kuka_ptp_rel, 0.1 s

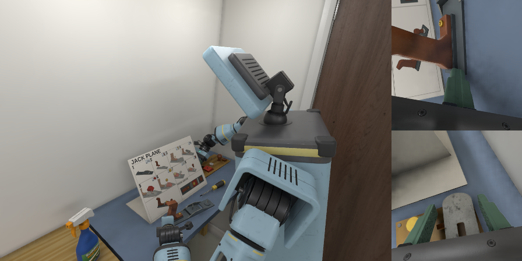R joints 77 65 -105 64 -23 51 -107, 477 -444 37, 31 66 -69, 91 -42 1, 66. L joints 26 40 -55 113 -143 33 -92, 381 59 20, 44 -69 -57, -31 48 -82, 0. Torso joints 508. Base. Camera 20 701 760, 34 -87 -36, -92 -38 6

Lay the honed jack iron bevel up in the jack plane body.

; hold
